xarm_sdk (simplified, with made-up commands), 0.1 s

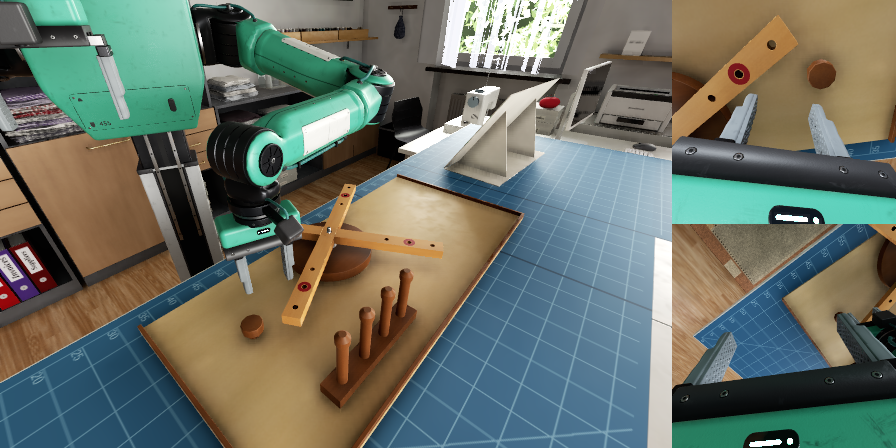R 497 -43 343, 0 0 -100, 0 100 0, 110. L 618 152 94, -1 1 -100, 6 -100 -1, 56. Base. Camera 1002 101 440, -76 34 -55, 41 91 0
right.set_servo_cartesian([496.5, -42.9, 343.0, 180.0, 0.2, 180.0])
right.set_gripper_position(850)
left.set_servo_cartesian([618.5, 152.0, 93.6, -179.6, 0.4, 3.6])
left.set_gripper_position(436)
base.move(0.0, 0.0, 0.0)

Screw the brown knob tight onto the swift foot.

right.set_servo_cartesian([496.5, -43.0, 343.0, 179.9, 0.2, 180.0])
left.set_servo_cartesian([644.1, 119.6, 74.0, -179.7, -0.1, 11.6])
